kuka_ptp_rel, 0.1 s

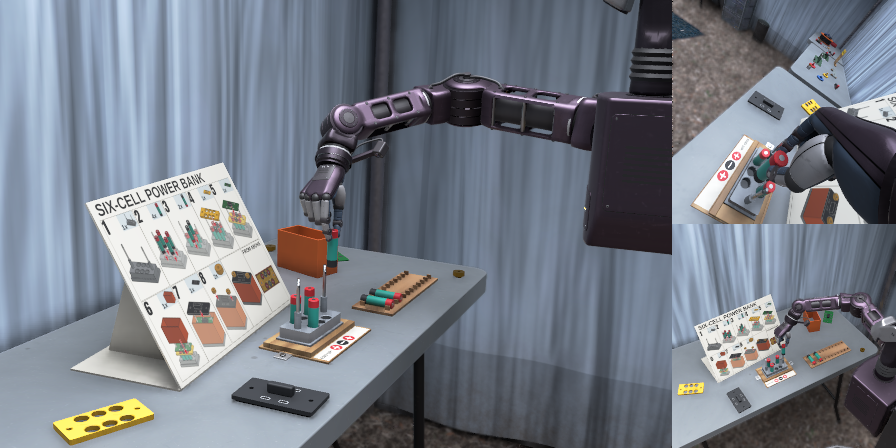R joints 98 21 -106 73 133 -53 -42, 530 39 182, -15 4 -99, 14 99 2, 6, tips 13 26 104, 13 52 106, 5 38 54, -8 35 49, -18 34 44. Torso joints 635. Base. Camera 98 1244 505, 32 -92 -23, -94 -34 3

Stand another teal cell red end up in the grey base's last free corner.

PTP_REL {A1 -0.94, A2 -0.20, A3 -0.06, A4 -0.02, A5 -0.56, A6 0.93, A7 0.14}
GRIP(0.0)
